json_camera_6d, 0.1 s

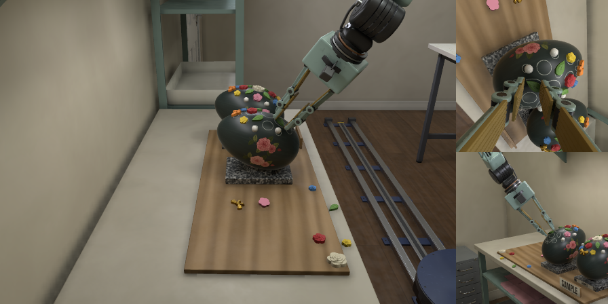R 159 -96 1090, -47 57 67, -70 -71 11, 31. Base. Camera 1446, -1 -90 -43
{"arm": {"position": [0.159, -0.096, 1.090], "rotation": [-0.542, 0.418, -0.729, -0.699, -0.706, 0.114], "gripper": 0.031}, "base": [0.000, 0.000, 0.000]}

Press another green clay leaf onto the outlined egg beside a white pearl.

{"arm": {"position": [0.160, -0.097, 1.090], "rotation": [-0.542, 0.418, -0.729, -0.699, -0.706, 0.114], "gripper": 0.031}, "base": [0.000, 0.000, 0.000]}
